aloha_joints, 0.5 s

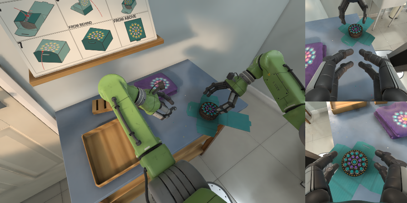R joints 15 -1 19 81 95 -134 50, 467 -122 881, 3 70 -71, 100 -9 -5, 91, tips 18 -53 147, 18 55 147, -18 56 147, -18 -55 147. L joints 14 -9 43 68 104 -142 51, 466 108 936, -3 -74 -67, -100 7 -3, 12, tips 19 14 146, 18 -14 147, -18 -14 147, -18 14 146. Torso joints 778. Base. Camera 159 273 1399, 60 -19 -77, -32 -95 -2
[0.238, -0.164, 0.756, 1.189, 1.817, -2.472, 0.889, 0.09, 0.019, 0.014, 0.146, 0.018, -0.014, 0.147, -0.018, -0.014, 0.147, -0.018, 0.014, 0.146, 0.263, -0.015, 0.339, 1.406, 1.656, -2.331, 0.881, 0.72, 0.018, -0.053, 0.147, 0.018, 0.055, 0.147, -0.018, 0.056, 0.147, -0.018, -0.055, 0.147, 0.778, 0.000, 0.000, 0.000]

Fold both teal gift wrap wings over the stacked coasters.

[-0.211, -0.396, 0.633, 1.675, 1.137, -2.105, 0.615, 0.10, 0.019, 0.014, 0.147, 0.018, -0.014, 0.147, -0.018, -0.014, 0.147, -0.018, 0.014, 0.147, 0.142, 0.201, 0.440, 1.164, 1.419, -2.518, 1.418, 0.48, 0.018, -0.041, 0.147, 0.018, 0.032, 0.147, -0.018, 0.036, 0.147, -0.018, -0.034, 0.147, 0.778, 0.000, 0.000, 0.000]
